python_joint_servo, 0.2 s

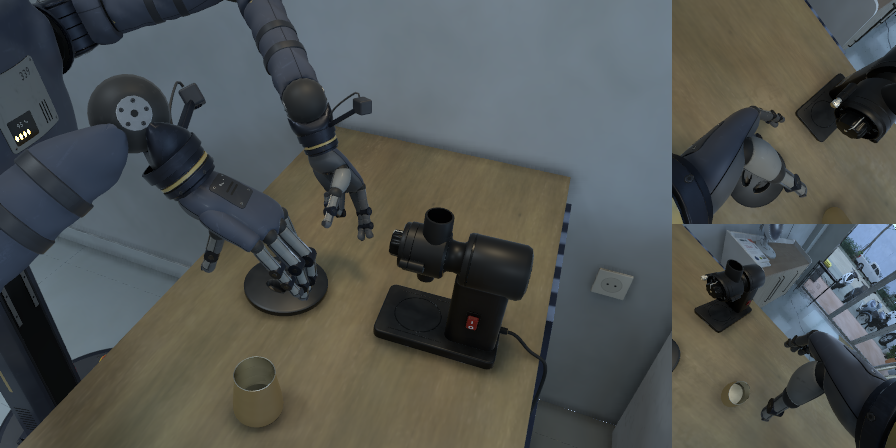R joints 77 52 -54 108 -119 92 -134, 569 -253 286, 0 0 -100, 100 0 0, 96, tips 15 -12 123, 21 106 124, 4 106 125, -13 107 122, -28 104 102. L joints 107 21 -126 87 -88 40 -40, 636 26 143, 13 -75 -65, -48 -62 62, 96, tips 15 12 123, 24 -106 124, 6 -107 125, -10 -40 66, -21 -39 59. Torso joints 730. Base. Camera 730 -697 717, -12 78 -61, 99 17 1
right.servo_j([1.340, 0.915, -0.942, 1.884, -2.074, 1.604, -2.347])
right.gripper.move(0.096)
right.move_thumb(0.015, -0.012, 0.123)
right.move_index(0.021, 0.106, 0.124)
right.move_middle(0.004, 0.106, 0.125)
right.move_ring(-0.013, 0.107, 0.122)
right.move_little(-0.028, 0.104, 0.102)
left.servo_j([1.870, 0.375, -2.193, 1.512, -1.532, 0.693, -0.697])
left.gripper.move(0.096)
left.move_thumb(0.015, 0.012, 0.123)
left.move_index(0.024, -0.106, 0.124)
left.move_middle(0.006, -0.107, 0.125)
left.move_ring(-0.010, -0.040, 0.066)
left.move_little(-0.021, -0.039, 0.059)
torso.move(0.730)
base.move(0.000, 0.000, 0.000)

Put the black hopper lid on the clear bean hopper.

left.servo_j([1.876, 0.359, -2.195, 1.586, -1.680, 0.749, -0.725])
left.move_thumb(0.015, 0.012, 0.124)
left.move_index(0.024, -0.106, 0.125)
left.move_middle(0.006, -0.106, 0.126)
